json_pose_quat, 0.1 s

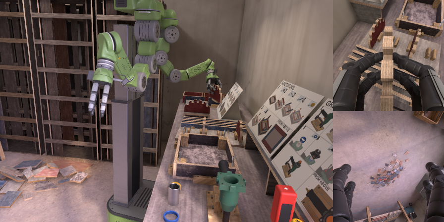R 105 -722 337, 2 -42 -91, 51 -78 38, 126, tips 18 -74 147, 18 74 147, -18 74 147, -18 -74 147. L 426 265 265, 35 -66 -66, -89 -46 -1, 7, tips 18 10 145, 18 -13 146, -18 -12 146, -18 11 145. Base. Camera 557 -1409 571, -27 92 -27, 96 29 4
{"right": {"position": [0.105, -0.722, 0.337], "rotation": [0.212, 0.942, 0.258, -0.046], "gripper": 0.126, "thumb": [0.018, -0.074, 0.147], "index": [0.018, 0.074, 0.147], "middle": [-0.018, 0.074, 0.147], "ring": [-0.018, -0.074, 0.147]}, "left": {"position": [0.426, 0.265, 0.265], "rotation": [0.209, 0.779, -0.475, 0.352], "gripper": 0.007, "thumb": [0.018, 0.010, 0.145], "index": [0.018, -0.013, 0.146], "middle": [-0.018, -0.012, 0.146], "ring": [-0.018, 0.011, 0.145]}, "base": [0.000, 0.000, 0.000]}

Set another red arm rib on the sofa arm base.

{"right": {"rotation": [0.212, 0.942, 0.258, -0.047]}, "left": {"position": [0.406, 0.317, 0.263], "rotation": [0.185, 0.810, -0.424, 0.361], "gripper": 0.000, "thumb": [0.018, -0.022, 0.124], "index": [0.018, 0.032, 0.112], "middle": [-0.018, 0.033, 0.111], "ring": [-0.018, -0.032, 0.112]}}
